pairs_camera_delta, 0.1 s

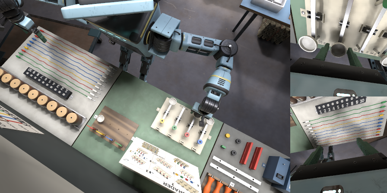R -572 -318 868, 1 31 95, -88 -46 15, 110. L 322 111 1032, 1 32 95, -87 -46 17, 58. Base. Camera 1107, 0 -31 -95

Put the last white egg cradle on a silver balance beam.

R: position x=+0 y=+0 z=+0 | L: position x=-1 y=-3 z=-10 rotation rx=+0.0 ry=+0.0 rz=+0.0 | base forward=+0 left=+0 turn_left=+0.0
